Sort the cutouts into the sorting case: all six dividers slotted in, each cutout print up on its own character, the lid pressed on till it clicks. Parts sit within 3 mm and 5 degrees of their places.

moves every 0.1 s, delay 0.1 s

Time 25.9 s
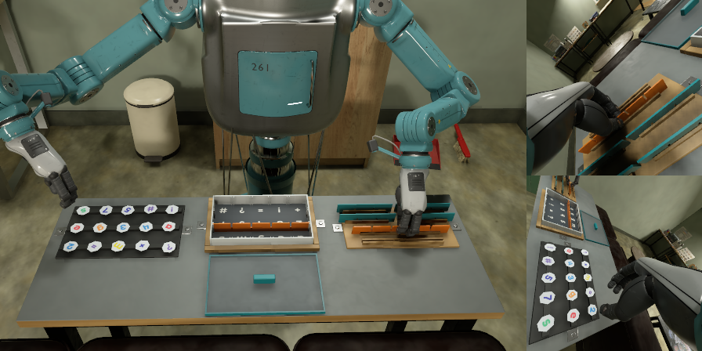C541 R398661420500600500573500432032t515523625i524570625m507570625e388641497 L577689428500600500497500600000t515457623i521445624m504444626e621654509

L500490499m501505498
L500496500m501507497
hold
Lm500508497
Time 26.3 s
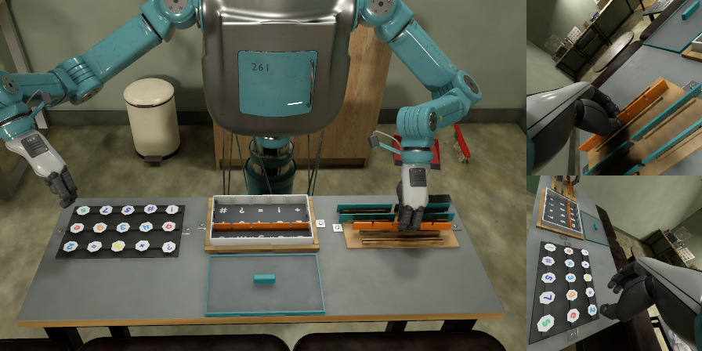C541 R398661419500600500573500432032t515523625i524570625m507570625e388641497 L577686428500600500497500600000t516456623i521444624m505444626e622653508

hold
L500495500
L500485500
L493478501
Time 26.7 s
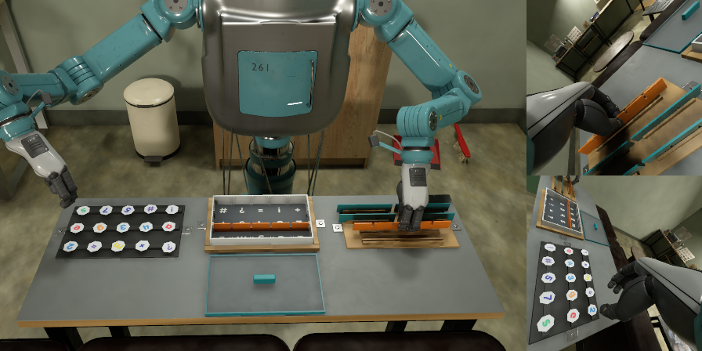C541 R398661419500600500573500432032t515523625i524570625m507570625e388641497 L577685428500600500497500600000t516456623i522444624m504445626e622653508

L481478503499500500500
L466484505498499500500
L452493508497499500500
L445499509
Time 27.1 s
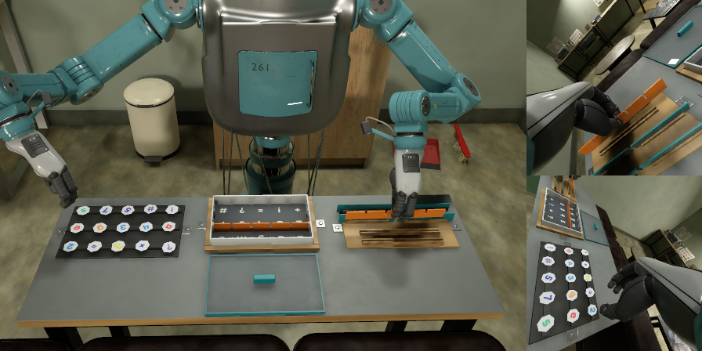C541 R398661419500600500573500432032t515523625i524570625m507570625e388641497 L570677429500600498496502600000t516456623i522444624m504445626e618653503

L443501509498500500500
L443502509497500500500
L442502510497500501500e459512481
L443502510497500501500
